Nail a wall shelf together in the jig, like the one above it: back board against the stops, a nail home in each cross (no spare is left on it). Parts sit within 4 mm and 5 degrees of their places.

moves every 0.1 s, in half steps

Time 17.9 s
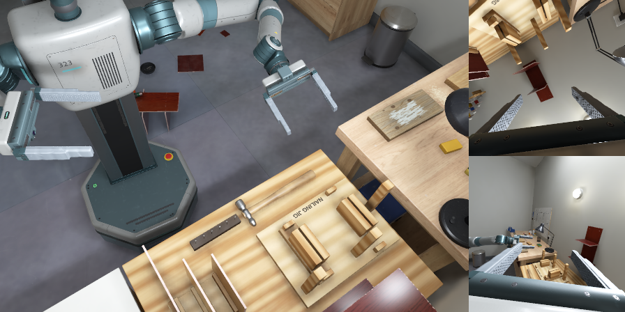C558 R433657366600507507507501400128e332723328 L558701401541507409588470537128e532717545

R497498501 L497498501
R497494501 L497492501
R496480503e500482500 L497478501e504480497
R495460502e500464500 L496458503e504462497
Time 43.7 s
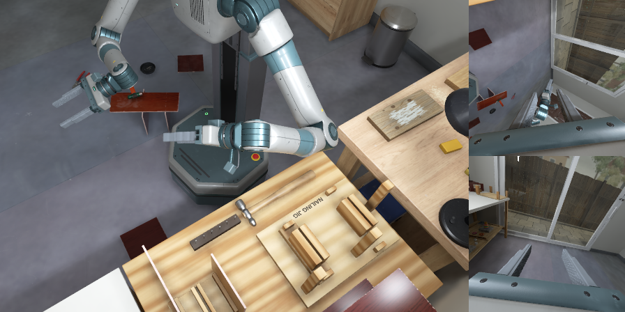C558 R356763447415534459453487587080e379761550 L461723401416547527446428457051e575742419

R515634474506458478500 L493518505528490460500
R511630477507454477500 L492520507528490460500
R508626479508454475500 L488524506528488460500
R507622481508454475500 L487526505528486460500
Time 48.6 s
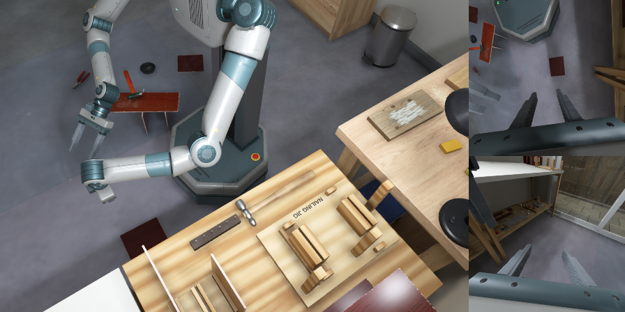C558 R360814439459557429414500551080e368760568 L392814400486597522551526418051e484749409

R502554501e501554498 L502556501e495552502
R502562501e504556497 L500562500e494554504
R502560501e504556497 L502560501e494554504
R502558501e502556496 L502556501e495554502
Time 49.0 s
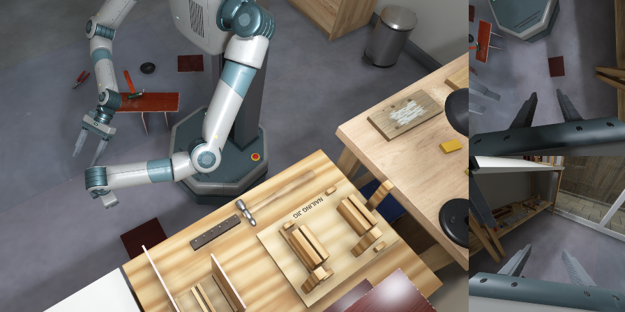C558 R360824439459557429414500551080e369769568 L392824400487597522551526418051e483758409

R502554501e501556498 L502554501e496554500
R501554503e499554497 L502552501e496554500
R502554501e499554497 L502552501e496552500
R500552500e499552497 L502552501e495552502
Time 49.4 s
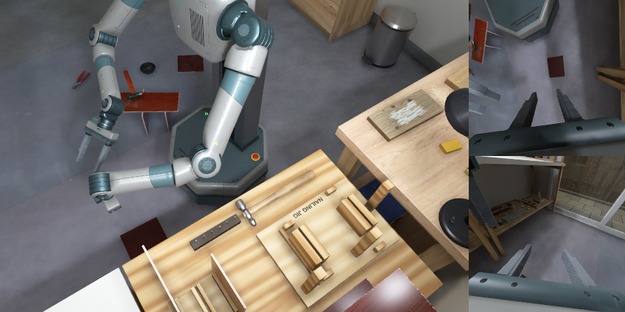C558 R360834439459557429414500551080e369779568 L392834400486597522551526418051e484768409

R500550500e499552497 L501550503e495552502
R500550500e499552497 L499552502e495552502
R501550503e499554497 L499550502e496552500
R501552503e499554497 L500552500e496552500
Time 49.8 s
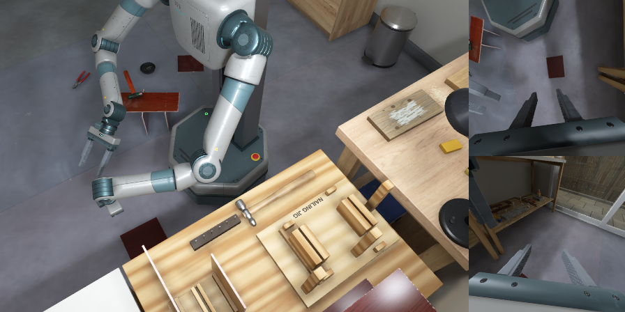C558 R360843439459557429414500551080e369788568 L392843400486597522551526418051e483777409

R502552501e499554497 L502550501e496552500
R502550501e499554497 L502550501e497552501
R502552501e501554498 L502552501e497554501
R502552501e501554498 L502552501e497554501
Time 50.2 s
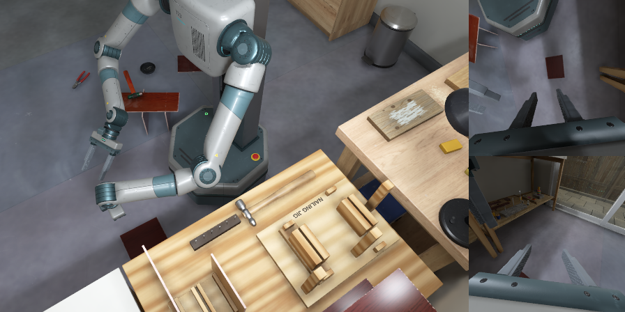C558 R360851439459557429414500551080e369797568 L392852400486597522551526418051e483786409

R502552501e499554497 L502552501e497552501
R500550500e499552497 L502550501e496552500
R500550500e499552497 L502550501e496552500
R500552500e501554498 L502552501e496552500
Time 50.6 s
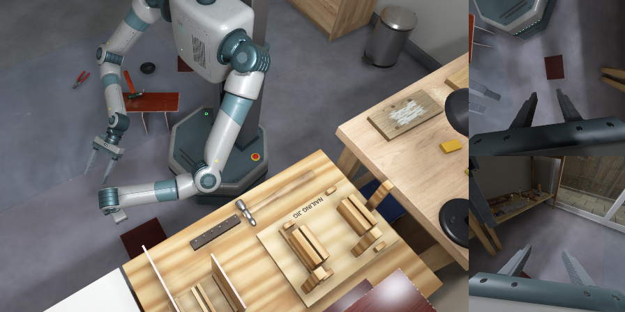C558 R360861439459557429414500551080e369806568 L392861400486597522551526418051e483795409

R502552501e501554498 L500552500e496552500
R502550501e499554497 L500552500e496552500
R502552501e499554497 L500552500e496554500
R500554500e499554497 L502554501e496556503
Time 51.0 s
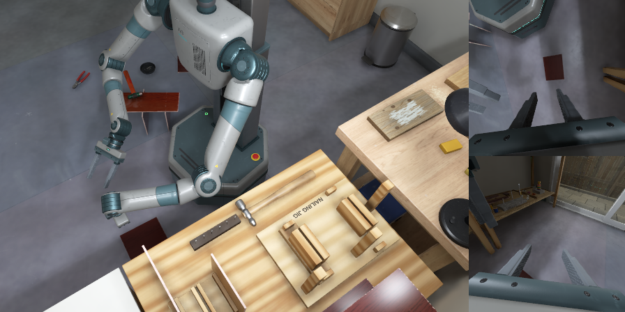C558 R360870439459557429414500551080e369815568 L392870400486597522551526418051e483804409

R502554501e501554498 L502552501e497554501
R502552501e501554498 L502552501e497554501
R502552501e501554498 L502552501e497552501
R500550500e498552499 L502550501e497552501
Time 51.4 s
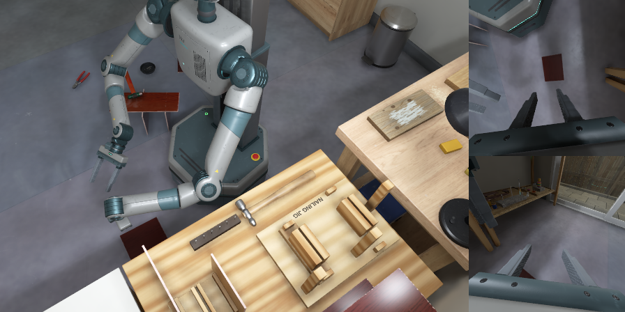C558 R360879439459557429414500551080e369824568 L392879400486597522551526418051e483813409

R500550500e498552499 L502550501e497552501
R500550500e499552497 L500550500e496552500
R501550503e500554500 L500550500e496552500
R502554501e501554498 L499554502e495554502
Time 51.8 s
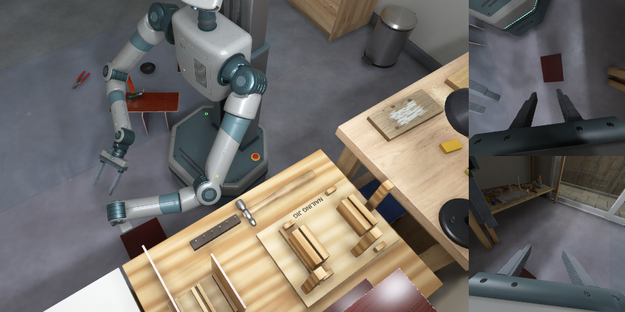C558 R360888439459557429414500551080e369833568 L392888400486597522551526418051e483822409

R502552501e501554498 L501552503e497554501
R500552500e501554498 L501552503e497554501
R500550500e499554497 L502550501e497552501
R500552500e499554497 L502552501e497552501
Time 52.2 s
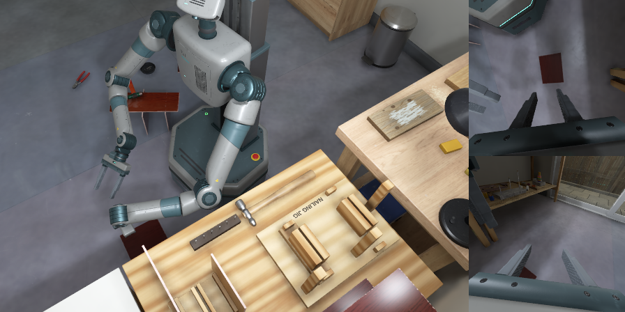C558 R360897439459557429414500551080e369842568 L392897401486597522551526418051e483831409

R502550501e498552499 L500550500e497552501
R502546501e498552499 L500546500e498552499
R502538501e496548500 L500538500e496550498
R500530500e496538500 L502528501e498540499
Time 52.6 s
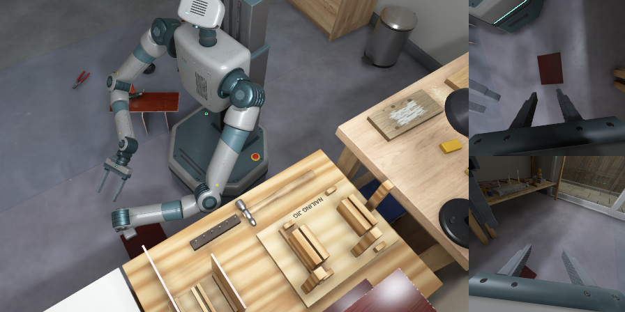C558 R360905439459557429414500551080e368851568 L392905400486597522551526418051e483840409

R500520500e496526498 L502520501e498528499
R500512500e498514499 L502512501
Re501508498
hold
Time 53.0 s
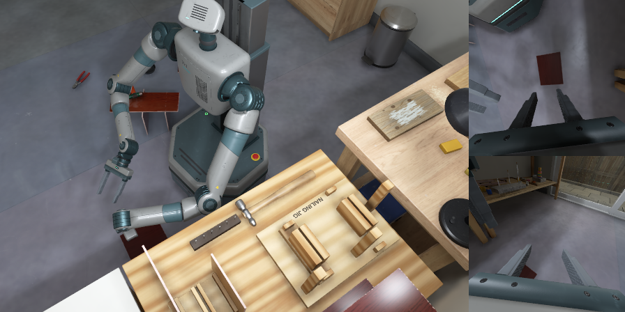C558 R360908439459557429414500551080e368854568 L392908401486597522551526418051e484844409

hold
hold
R502504501 L500504500
R502512501e501514498 L500512500e497512501
R502524501e500526500 L500524500e497526501
